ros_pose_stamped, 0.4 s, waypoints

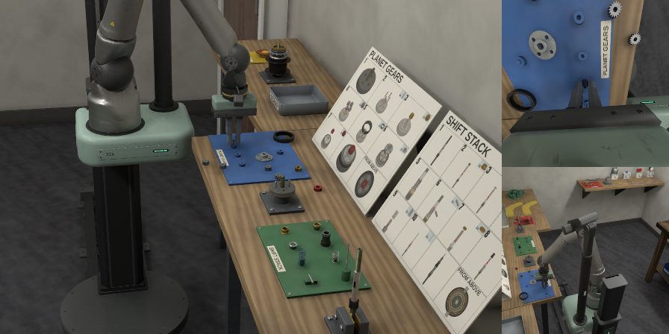R 248 299 26, 0 0 -100, 1 -100 0, 10. Base. Camera 2030 -78 865, -87 21 -45, 22 98 3
pose: {position: {x: 0.2476, y: 0.2990, z: 0.0263}, orientation: {x: -1.000, y: -0.003, z: 0.001, w: 0.002}}
gripper: {position: 0.0104}
base: {forward: 0.0000, left: 0.0000, turn_left: 0.000}

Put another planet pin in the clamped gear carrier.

pose: {position: {x: 0.2476, y: 0.2990, z: 0.0298}, orientation: {x: -1.000, y: -0.003, z: 0.001, w: 0.002}}
gripper: {position: 0.0005}
base: {forward: 0.0001, left: -0.0002, turn_left: 0.000}
